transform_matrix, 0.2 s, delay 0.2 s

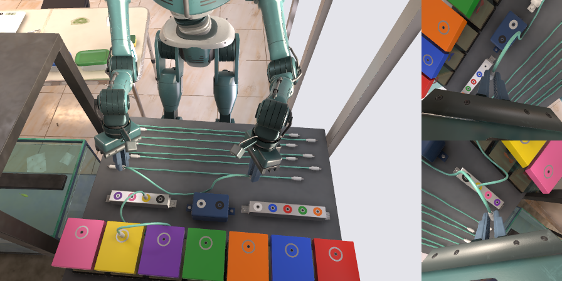R 591 -150 163, 31 -9 -95, 74 -60 30, 10. L 606 220 179, 25 -9 -96, -89 -41 -20, 10. Base. Camera 945 133 881, -53 -4 -85, -7 100 -1
right matrix: 0.598 0.738 0.313 0.591 0.792 -0.603 -0.092 -0.150 0.121 0.303 -0.945 0.163; gripper: 0.010
left matrix: 0.373 -0.893 0.253 0.606 -0.910 -0.405 -0.088 0.220 0.181 -0.198 -0.964 0.179; gripper: 0.010
base: 0.000 0.000 0.000

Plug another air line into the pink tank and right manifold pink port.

right matrix: 0.674 0.579 0.459 0.623 0.649 -0.760 0.005 -0.164 0.352 0.295 -0.888 0.189; gripper: 0.000
left matrix: 0.427 -0.835 0.348 0.623 -0.816 -0.521 -0.249 0.117 0.389 -0.178 -0.904 0.197; gripper: 0.000
